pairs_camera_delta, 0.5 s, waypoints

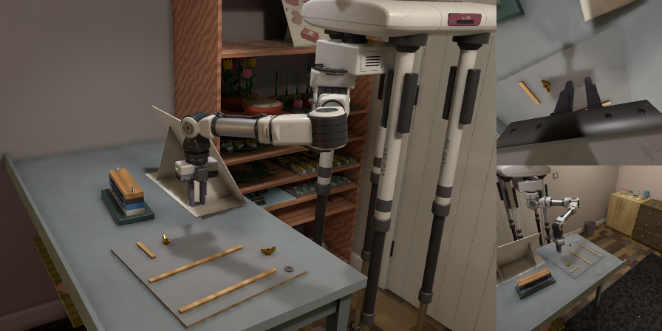R -146 101 1342, -3 93 35, 88 -14 45, 22. Base. Camera 677, 3 -94 -35

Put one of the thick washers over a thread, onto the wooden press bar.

position x=-171 y=-67 z=+94 rotation rx=-0.1 ry=-0.1 rz=+0.3 grip=-6 | base forward=+0 left=+0 turn_left=+0.0
